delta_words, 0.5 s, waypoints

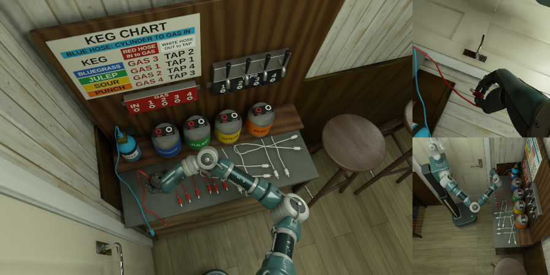R -194 959 287, -89 37 26, -29 -2 -96, 11, tips 16 35 123, 24 61 125, 6 60 124, -10 44 55, -22 42 51. Base. Camera 2057, 0 91 42, 100 0 0

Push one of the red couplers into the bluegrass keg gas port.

R right 22 up 189 away 34 tipaway 9 ccw 5 tipright 6 close 11t499515494i499493498m500492496r500499500l500500500 B500500500
